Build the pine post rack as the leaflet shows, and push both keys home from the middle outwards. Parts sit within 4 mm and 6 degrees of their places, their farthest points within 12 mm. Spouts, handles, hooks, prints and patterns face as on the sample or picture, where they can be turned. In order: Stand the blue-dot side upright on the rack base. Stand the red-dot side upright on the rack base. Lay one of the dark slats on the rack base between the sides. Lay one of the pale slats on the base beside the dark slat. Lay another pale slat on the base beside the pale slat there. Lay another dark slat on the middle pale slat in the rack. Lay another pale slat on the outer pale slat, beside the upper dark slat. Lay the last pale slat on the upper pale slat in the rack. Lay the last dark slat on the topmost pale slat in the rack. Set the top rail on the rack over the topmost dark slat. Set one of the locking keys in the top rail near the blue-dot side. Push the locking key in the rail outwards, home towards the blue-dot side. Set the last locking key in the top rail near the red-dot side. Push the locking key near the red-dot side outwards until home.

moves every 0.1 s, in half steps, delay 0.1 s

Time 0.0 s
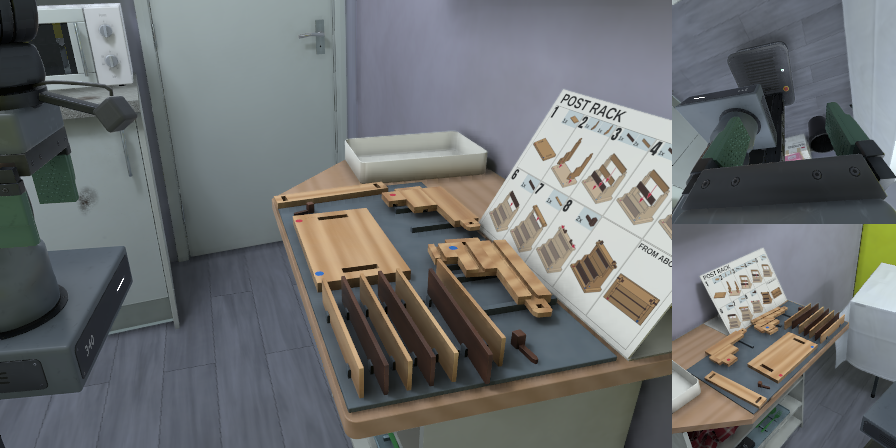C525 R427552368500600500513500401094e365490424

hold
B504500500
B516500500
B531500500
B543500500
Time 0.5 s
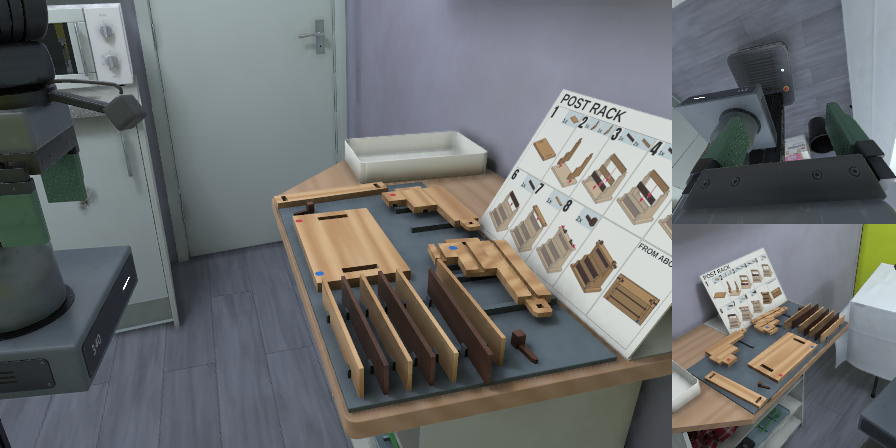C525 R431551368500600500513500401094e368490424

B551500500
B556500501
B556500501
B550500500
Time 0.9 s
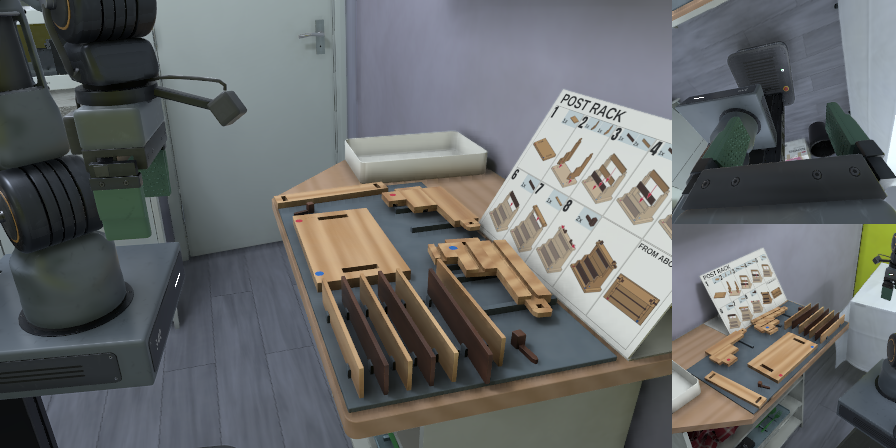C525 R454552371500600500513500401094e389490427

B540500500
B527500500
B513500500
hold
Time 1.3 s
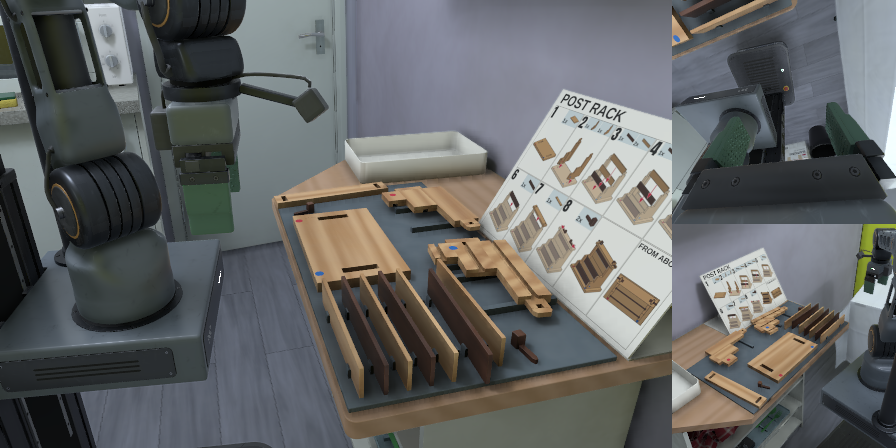C525 R470552373500600500513500401094e407490429

hold
hold
hold
R527510516499512504472
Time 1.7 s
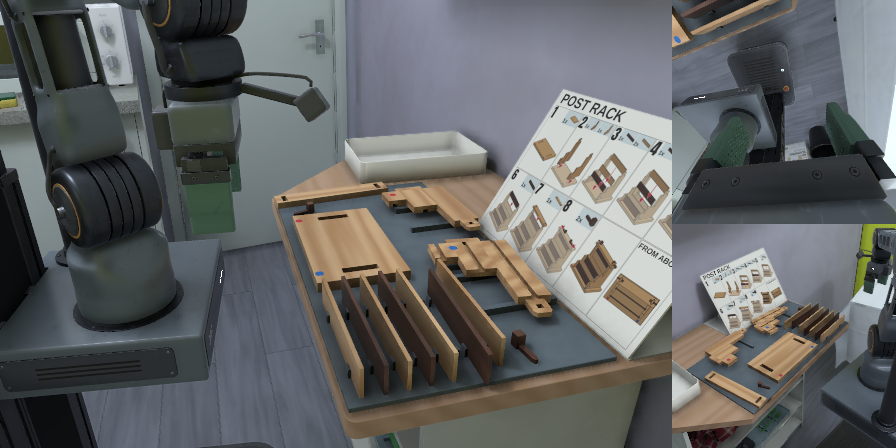C525 R470552373500600500513500401094e408490429

R556520533499526511500
R577526544502534514500
R585530551502538516500
R588534554502540516500
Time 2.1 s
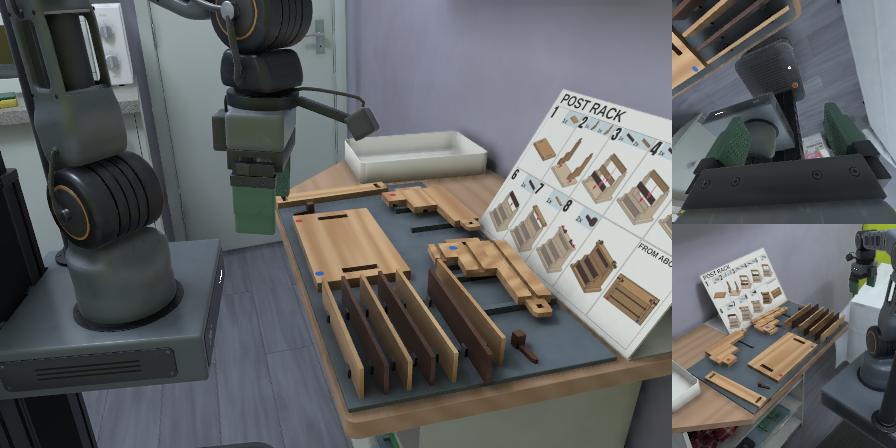C525 R482556381492600501492500400085e413488422

R590534553504542516500
R588532554505542513500
R588534554507542513500
R590536555508542515500
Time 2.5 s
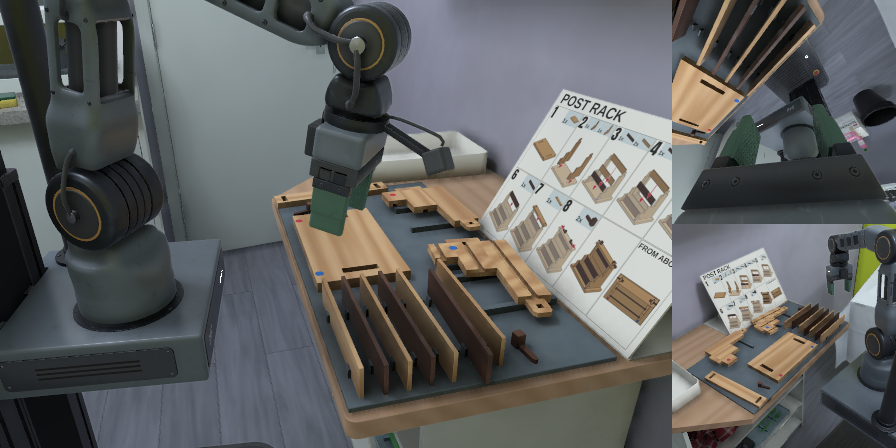C525 R502563393481598507462500408066e432489414

R590536555510542514500
R590534553509540512500
R590534553511542510500
R590538555513542509500
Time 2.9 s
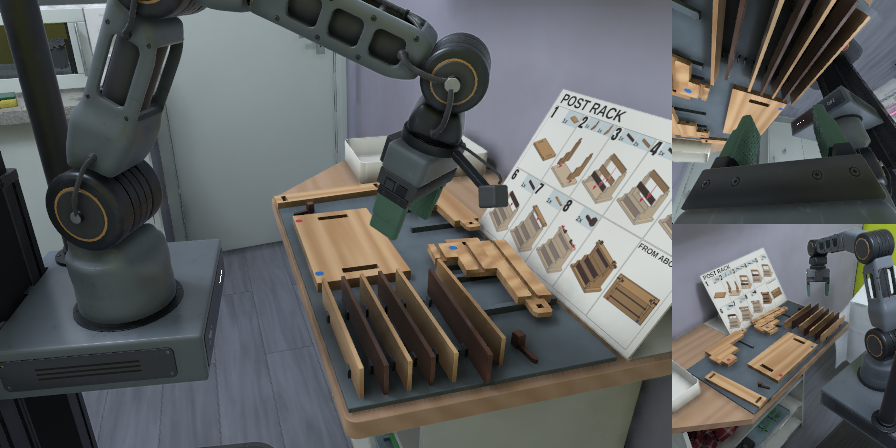C525 R521571405475594521435499424066e453496411

R590538555513542509500
R590538555515542509500
R590538553514540507500
R591540551514542507500
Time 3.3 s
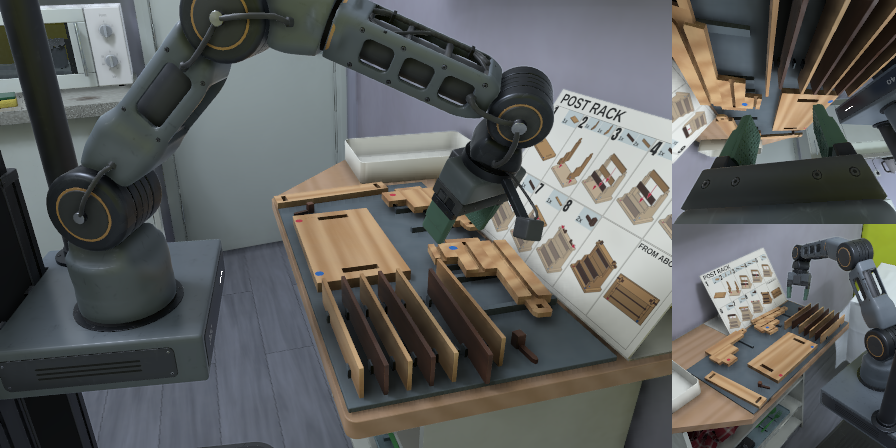C525 R541579418476590537415499448066e471508411

R592544553516542504500
R590548551517542502500
R582550547517540502500
R560550532513530501500
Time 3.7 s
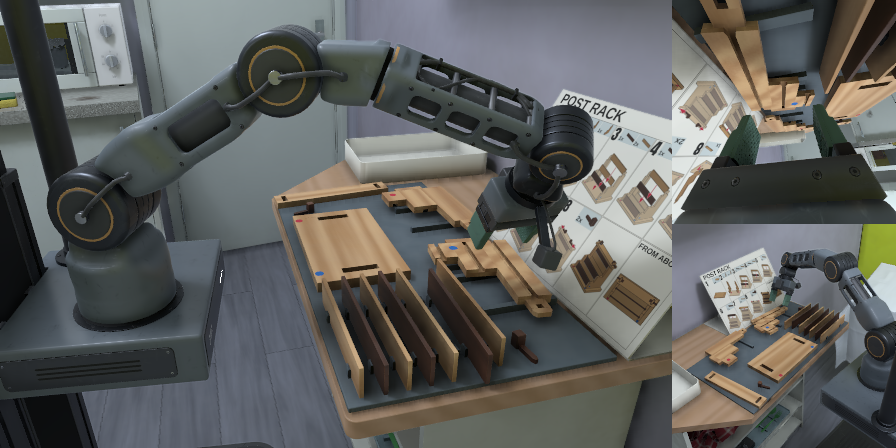C525 R561589429487584553403499476066e485524411

R533544516508520500500
R516526506504512499500
R508512500
hold
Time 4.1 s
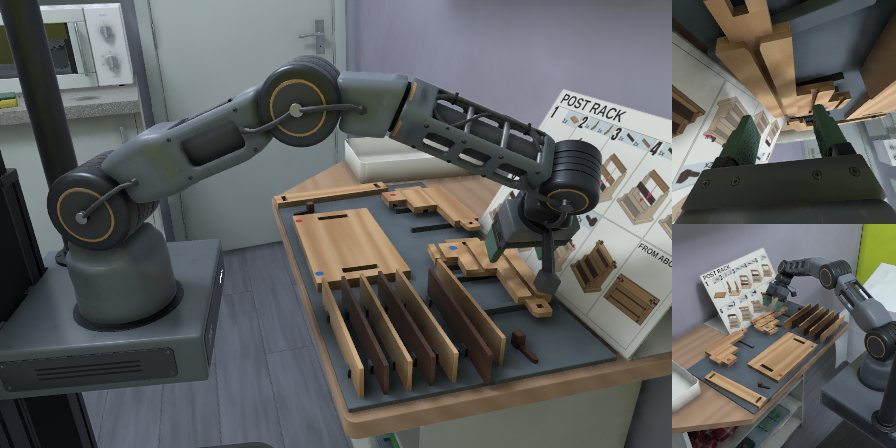C525 R567596433493581558401499489066e490533412

R500500500
hold
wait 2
R503520497
R505538497501502498500
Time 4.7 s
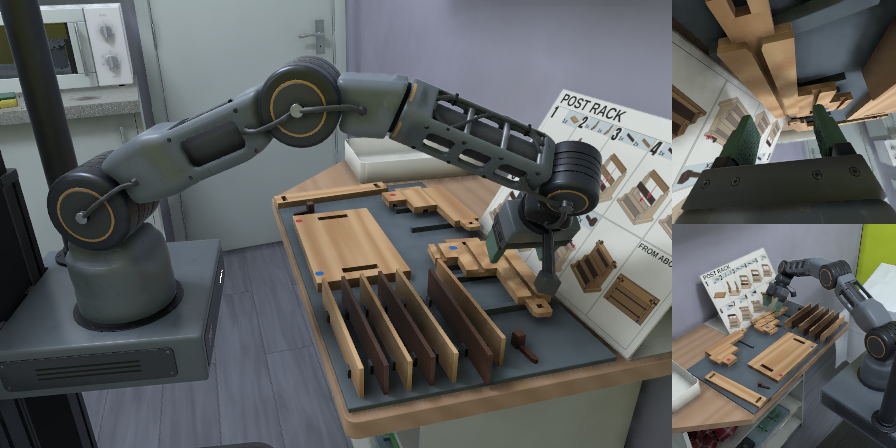C525 R567597433493581558401500489066e490533412

R506544499
R502536500
R500522500
hold
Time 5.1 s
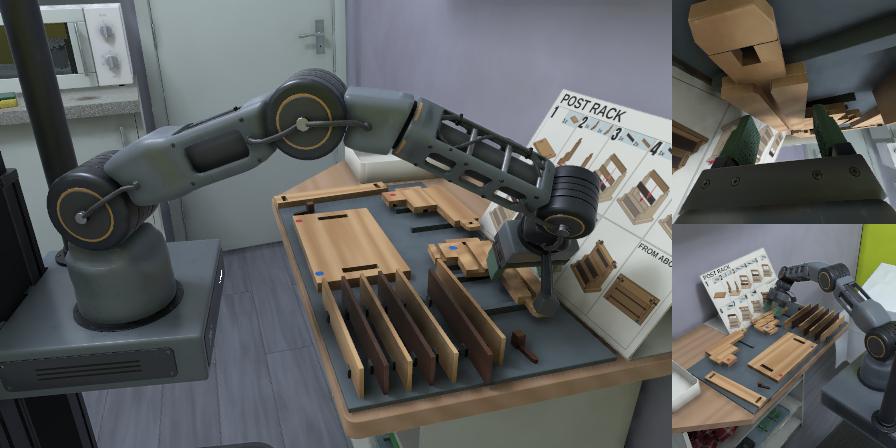C525 R568605433495581559400501490066e492537411

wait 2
R500500500500500500460
R500500500500500500460
R500500500500500500460
hold
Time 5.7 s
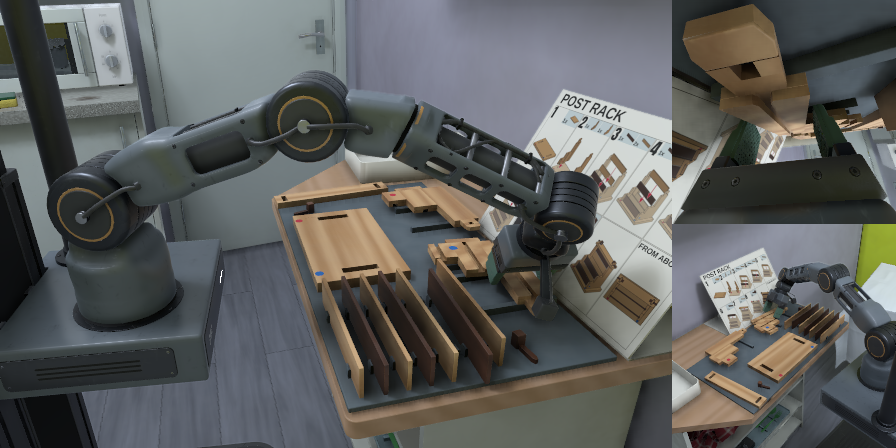C525 R568606433495581559400501490066e492537411

R500500500500500500460
R500500500500500500460
R500500500500500500490
R500500500500500500490
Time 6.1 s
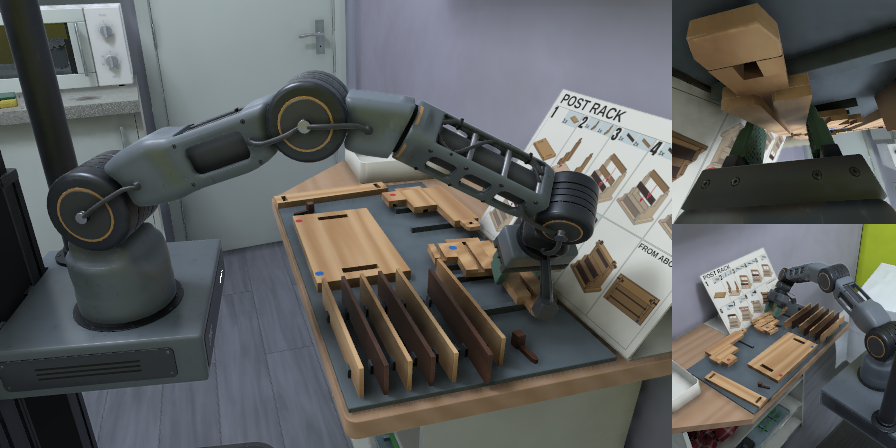C525 R568606433495581559400501490050e492537411

R500500500500500500490
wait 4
R500478498494498500500
R498458499487498499500
R490448501479498497500
R484452502470498497500
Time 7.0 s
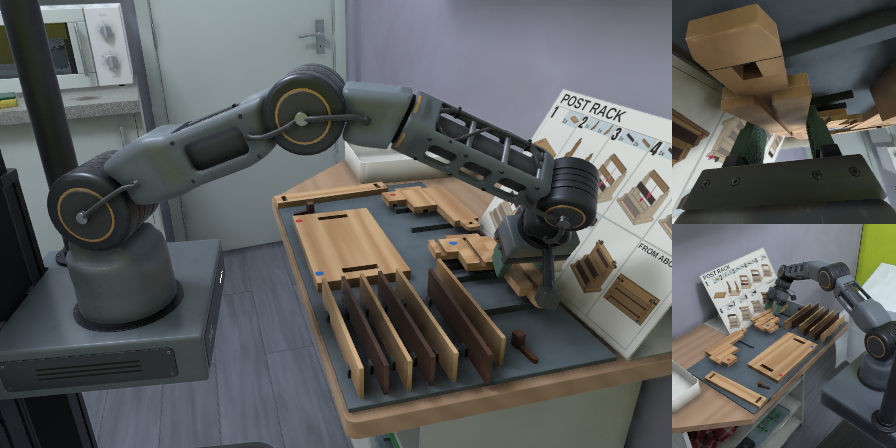C525 R568601433495583555401501489049e491534412

R478454504464498497500
R472460505464496497500
R467462506464496497500
R462464506464498497500
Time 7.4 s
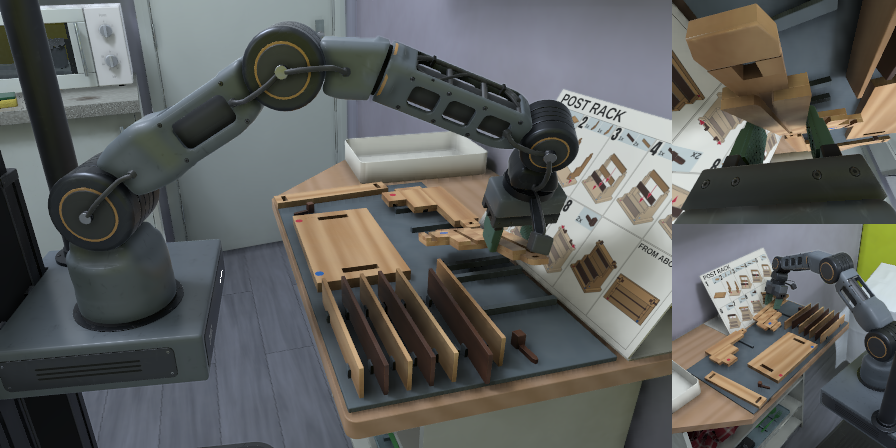C525 R563591433497595532401501487049e484522418

R461466508464498497500
R461468508464496497500
R459470508464496497500
R459470510466498494500
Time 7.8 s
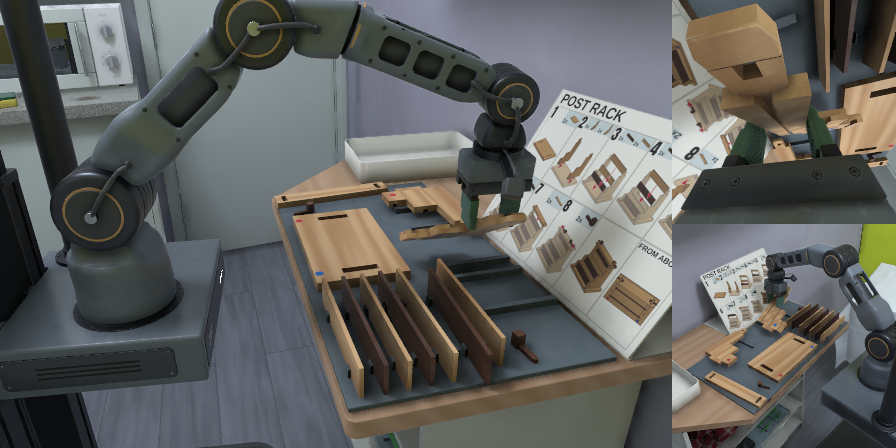C525 R555584435500600505401500485049e474511424

R457472511466496494500
R455474511464496497500
R455476511464498497500
R455476509466498494500
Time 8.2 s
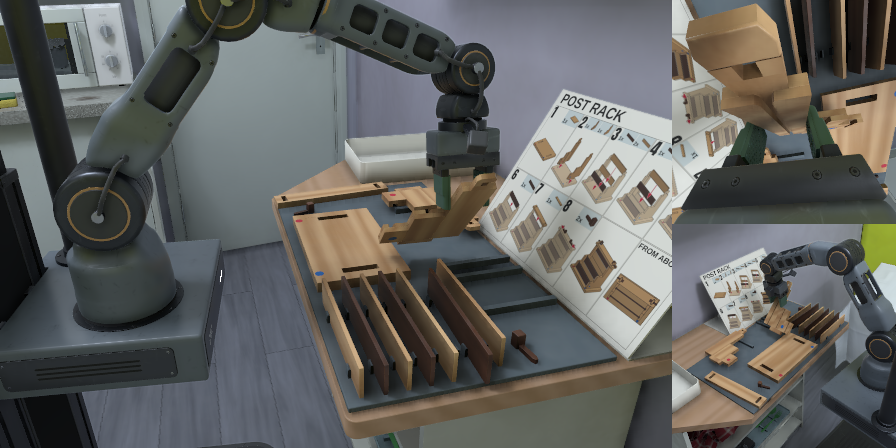C525 R545578437504597478402500482049e465504429

R453476510466498494500
R453478512466498494500
R454482514466496494500
R452484512466496494500
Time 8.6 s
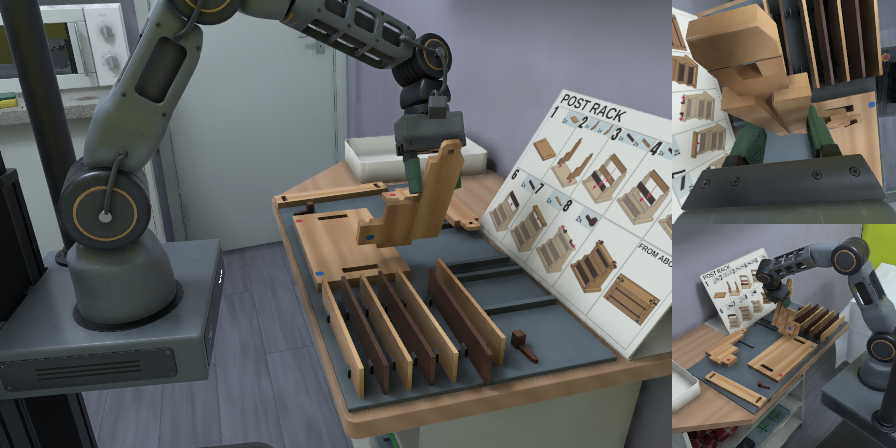C525 R535573439510588453402500481049e457499433

R452486512464498495500
R452492514466498494500
R458502513467498494500
R467512508471498493500
